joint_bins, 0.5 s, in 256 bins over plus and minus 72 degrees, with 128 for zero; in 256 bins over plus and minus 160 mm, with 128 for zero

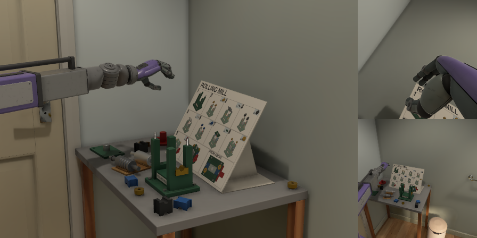R joints -24 91 139 115 10 -108, 831 324 265, 72 25 -64, 65 7 76, 38, tips 15 21 122, 21 74 123, 4 74 123, -12 75 120, -28 76 107. Torso joints 618. Base. Camera 265 -1266 555, 36 90 -25, 93 -37 -1

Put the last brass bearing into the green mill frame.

127 127 134 100 112 149 104 128 128 128 128 128 128 128 128 128 128 128 128 128 128 128 128 128 128 128
